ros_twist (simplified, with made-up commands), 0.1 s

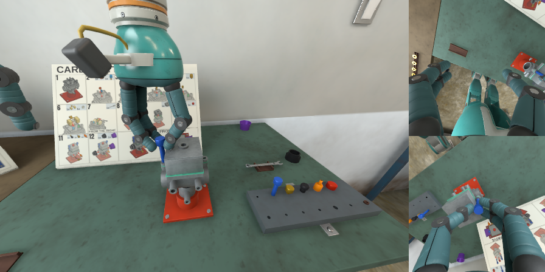R 402 28 169, 0 0 -100, 44 90 0, 8, tips 0 -13 146, 12 12 147, -12 13 147. L 369 239 221, 0 -1 -100, 35 -94 1, 95, tips 0 56 146, 12 -55 147, -12 -56 147. Base. Head -9 29. Camera 198 -14 284, 87 -13 -48, -15 -99 0

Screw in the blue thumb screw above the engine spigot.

right_twist: {linear: {x: 0.000, y: 0.000, z: 0.000}, angular: {x: 0.00, y: 0.00, z: 0.00}}
right_gripper: {position: 0.000}
right_thumb: {thumb_x: 0.000, thumb_y: 0.111, thumb_z: -0.068}
right_index: {index_x: 0.000, index_y: -0.084, index_z: -0.047}
right_middle: {middle_x: 0.000, middle_y: -0.090, middle_z: -0.049}
left_twist: {linear: {x: 0.000, y: 0.000, z: 0.000}, angular: {x: 0.00, y: 0.00, z: 0.00}}
left_gripper: {position: 0.095}
left_thumb: {thumb_x: 0.000, thumb_y: 0.000, thumb_z: 0.000}
left_index: {index_x: 0.000, index_y: 0.000, index_z: 0.000}
left_middle: {middle_x: 0.000, middle_y: 0.000, middle_z: 0.000}
cmd_vel: {linear: {x: 0.000, y: 0.000}, angular: {z: 0.00}}
head: {pan: 0.00, tilt: 0.00}
